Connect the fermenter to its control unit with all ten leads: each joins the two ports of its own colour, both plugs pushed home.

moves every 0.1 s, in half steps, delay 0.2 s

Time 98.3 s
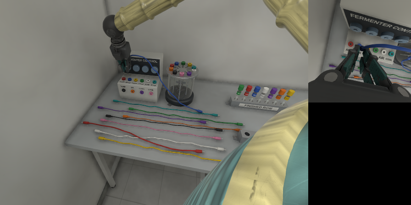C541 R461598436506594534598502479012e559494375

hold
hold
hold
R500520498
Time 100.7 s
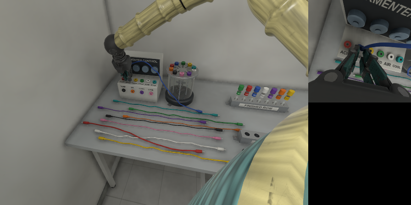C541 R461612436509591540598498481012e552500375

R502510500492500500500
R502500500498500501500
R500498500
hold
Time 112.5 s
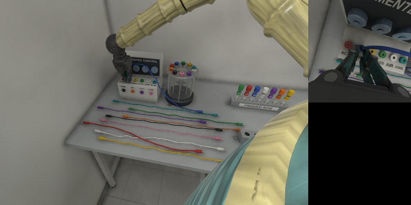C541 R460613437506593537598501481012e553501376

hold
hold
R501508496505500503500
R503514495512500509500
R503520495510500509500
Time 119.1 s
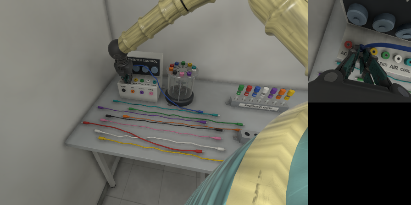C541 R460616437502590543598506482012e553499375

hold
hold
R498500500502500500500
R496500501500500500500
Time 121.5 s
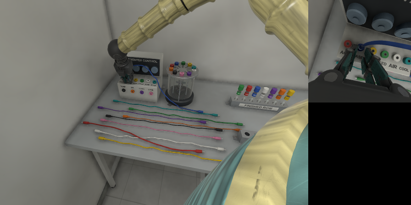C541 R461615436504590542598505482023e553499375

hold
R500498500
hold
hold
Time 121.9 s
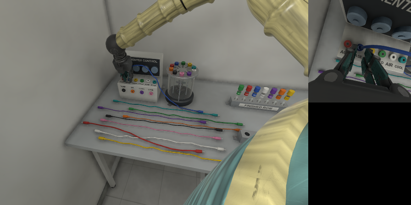C541 R461613436507593537598500481023e553500376

R500500500500500500478
hold
hold
hold
hold
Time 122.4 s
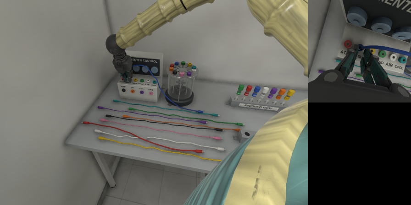C541 R460613436507593537598500482013e553500376

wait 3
R505510497498502500500
R505520497496502499500
R507532497494502499500
R509544498490502498500
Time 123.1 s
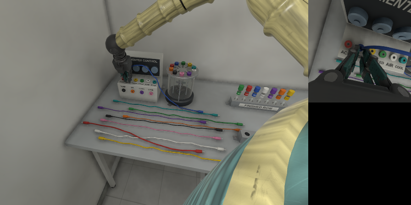C541 R460613436507593537598500482012e553500376

R509546498
Re509534514
hold
hold
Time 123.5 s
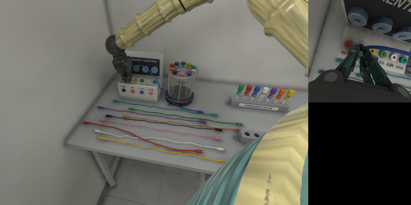C541 R460613436507592538598500482012e552500376

R507532497490502500500
R507520497492502498500
R505508497494502499500
R505500497498500500500
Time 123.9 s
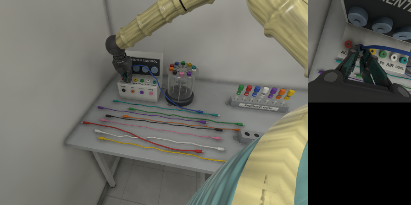C541 R460613436506592538598501482012e553501376

R505498497
R504498499498502500500
hold
hold
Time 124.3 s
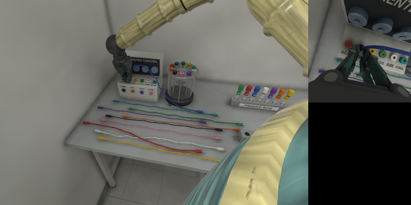C541 R460613437506593537598501482012e553500376

R505498497500502498514
hold
hold
R500500500500500500500
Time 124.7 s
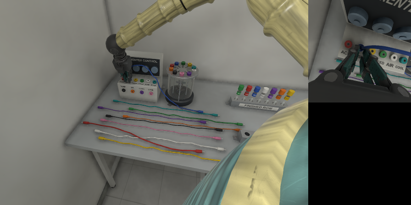C541 R461613437506593537598500482014e553500376

R496492491
R494476474499498498500e505484495
R493458461495490495500
R493446459490480490500
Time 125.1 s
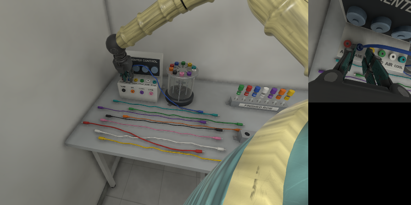C541 R461612436507593537598500481027e553499375

R495446458487474487500
R501456453483472484500e517486498
R508468446483470484500e518490500
R515480442483470486500e518490500
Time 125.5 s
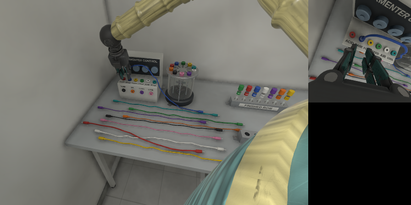C541 R459602427509594532600493495027e555493373

R522490439483470484500e518490500
R527500438485472484500e518494502
R535510446485472484500e521500505
R544514459483470484500e526506510
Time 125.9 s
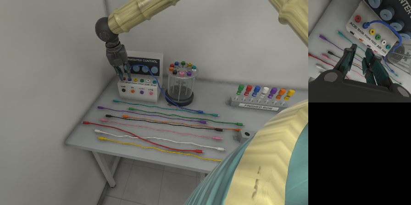C541 R463597414514596523596482519027e560490373

R550518470483470484500e528510513
R554522478483472484500e528512513
R557524482483472484500e530514513
R559524485483470484500e530514513
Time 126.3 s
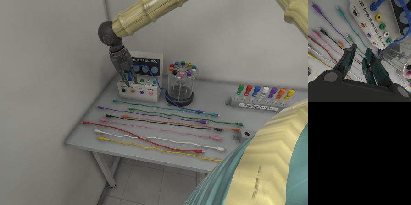C541 R472599405520597516587475543027e565491375

R560526489483472484500e530516513
R562526490485472484500e528516513
R561526494485470484500e528514511
R563528494483470484500e526516510
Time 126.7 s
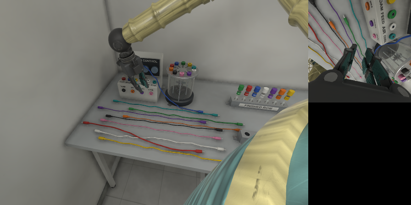C541 R485605401529595509572472564027e572494378

R564530496483472484500e526516510
R566528497485472484500e527512508
R566528497485470484500e527514508
R566528499485470484500e527516508
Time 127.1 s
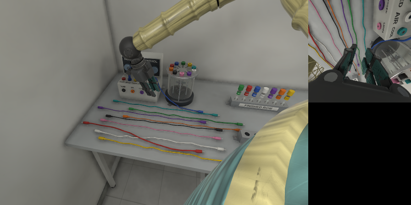C541 R499611400539592505552474581027e578497380

R566530499485472484500e523514507
R566530501485472484500e523514507
R566528499485470484500e523514507
R566528499485470484500e521512505
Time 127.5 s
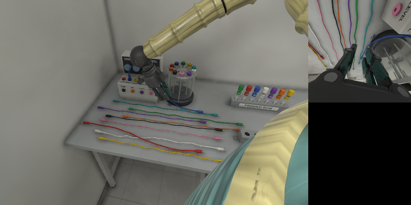C541 R513617400548588504530479593027e584500382

R566528499485472484500e519510505
R566528501485472484500e519510505
R564528500485470484500e518510504
R562528498485472486500e516512504
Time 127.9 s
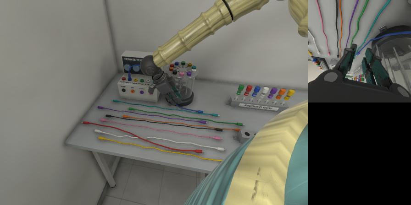C541 R528624400557582506506489599027e590503383

R548520499490480490500e514504501
R520508501e506504501
R502500500499498498500
hold
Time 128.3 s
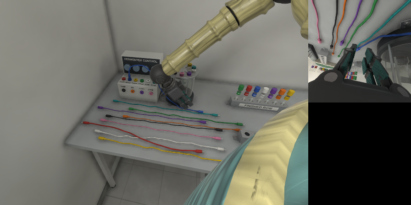C541 R541630400563577509486499599027e593505384

hold
R528508502502500492503
R558518507504502484500e503506503
R576524509505502481500e505512503
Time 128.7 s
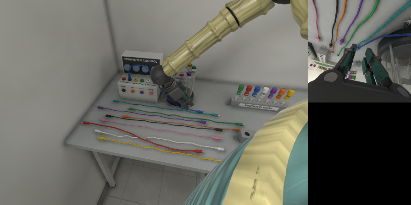C541 R542630400564577509485500599027e593505384

R582526509503502478500e503514505
R568526508503502480500e499518506
R546524506503500486500e492520506
R523526505502500492500e492520506
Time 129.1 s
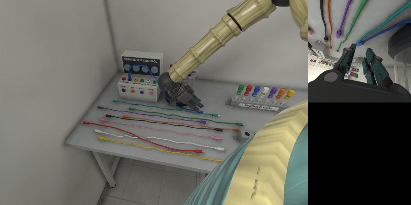C541 R557635402574567510486500599030e594508385

R509524506e492520506
R505516513e499512504
R506504520e504504501
R508498518e508500500
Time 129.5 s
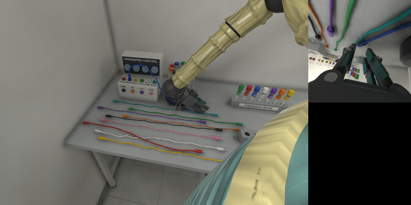C541 R564640404578561511487500599030e593512386

R509498516
R506498510
hold
hold
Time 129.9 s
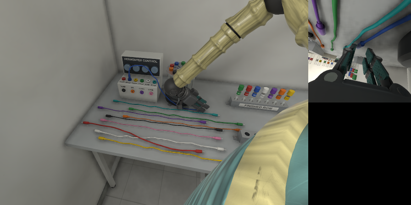C541 R566641408578562510487500599030e594512386

hold
hold
R500500500500500500483
hold
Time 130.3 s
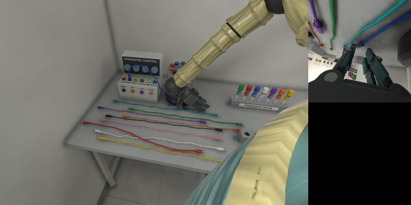C541 R566641408578562511487500599030e595512386

hold
hold
hold
R498504500501500496500
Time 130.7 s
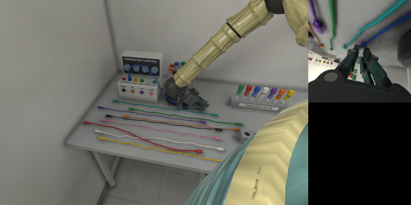C541 R566641408578562511487500599014e595512386

R496508499502500490500
R494508499503500480500
R492508498502500472500e429532506
R490508498503500470500e431534505
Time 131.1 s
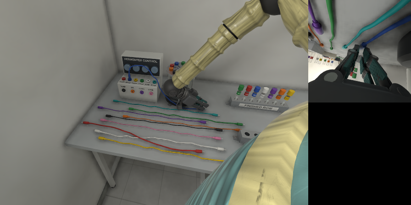C541 R565641408581557511487499599014e592513387

R492508498504498472500
R496512499502498484500
R499516498499500494500
R502514499
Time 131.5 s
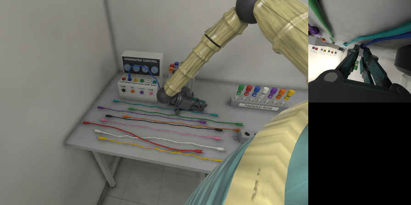C541 R564642408592538513486499599014e577519387

hold
hold
R502508499500500502493
R502508499500500502493
R502508499500500502493
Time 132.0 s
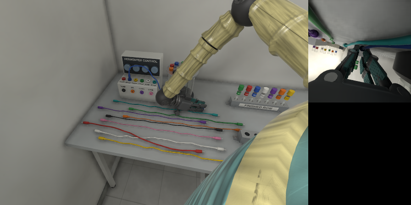C541 R563643408592537512487500599014e574521387

hold
hold
hold
R501482496501500502500e482466490
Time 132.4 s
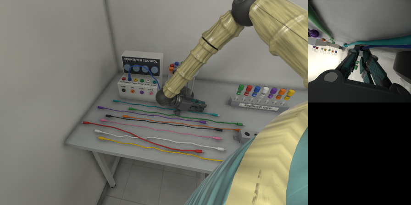C541 R563643408592537512487500599012e574521387

R498456489503502505500e480436481
R488438462506508512500e506430481
R481440430510514517500e531432482
R477444415513518522500e537436482
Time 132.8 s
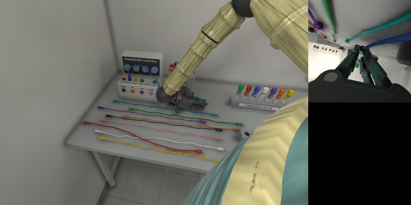C541 R563637406591539512488498599012e571514385

R474446410513520524500e542434479
R471446405513520525500e542438477
R473446405513520525500e544442477
R473446414515522526500e547442476
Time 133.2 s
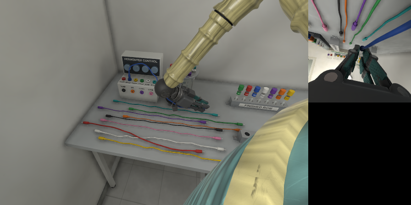C541 R558625387584553507501487599012e579499381

R472446426515522526500e549444472
R474444445514522528500e556448470
R476444464514522528500e563450469
R476446486514522528500e566458470
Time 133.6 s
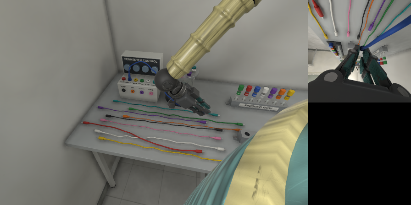C541 R552613370573569503518477596012e588486375

R478448507516522528500e570464471
R478448526516522528500e572470472
R480450541516520528500e572476472
R481452557516520528500e570484473
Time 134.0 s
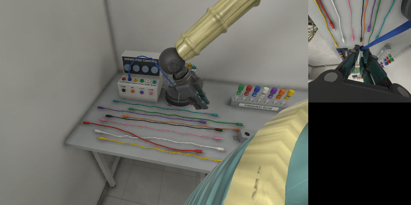C541 R547601368556583501539472588012e603476368

R482452570516520526500e567490476
R483452582516520526500e564498482
R485454591516518526500e559502485
R486456597516518526500e550506487
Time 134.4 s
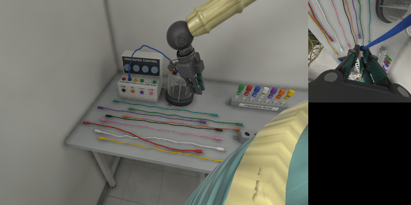C541 R543591381538592504558472577012e618472363

R487458600516518526500e543510491
R487458602517518524500e536512496
R486458604517518524500e529512499
R487460602517518524500e525514500
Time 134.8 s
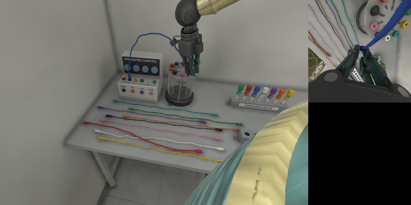C541 R540581403520597511573477565012e629474360

R485460601516516526500e520514501
R485462601516518526500e516516504
R485470599516518526500e512518509
R485500583517516524500e509524514
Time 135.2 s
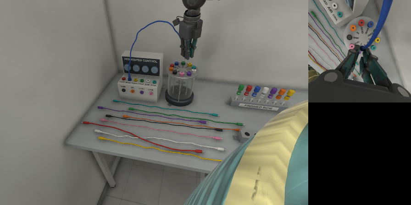C541 R537572426504598521585486551012e635477360

R486530562515516522500
R488550542512514519500
R490550524509510514500
R492532508506504508500
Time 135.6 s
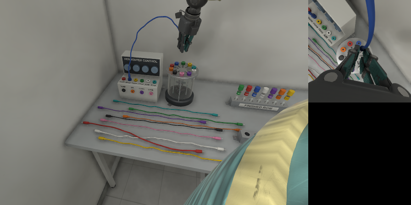C541 R535573443491595531592496539012e636481363

R496512499
hold
hold
hold
